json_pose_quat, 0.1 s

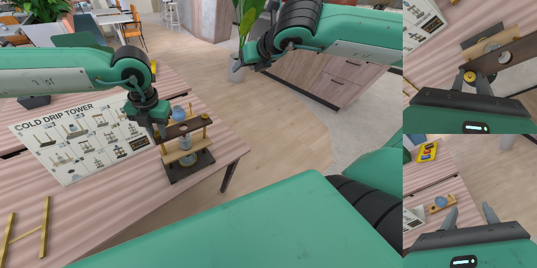R 539 -331 1147, 71 -4 -71, -6 -100 0, 60. L 440 15 1026, 0 0 -100, -46 -89 0, 27. Base. Camera 127 -27 1361, 61 -21 -77, -33 -94 0
{"right": {"position": [0.539, -0.331, 1.147], "rotation": [0.012, 0.924, -0.028, 0.382], "gripper": 0.060}, "left": {"position": [0.440, 0.015, 1.026], "rotation": [0.001, -0.972, 0.235, 0.000], "gripper": 0.027}, "base": [0.000, 0.000, 0.000]}

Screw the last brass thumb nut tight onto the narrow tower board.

{"left": {"position": [0.439, 0.014, 1.025], "rotation": [0.001, -0.945, 0.328, 0.000], "gripper": 0.022}}
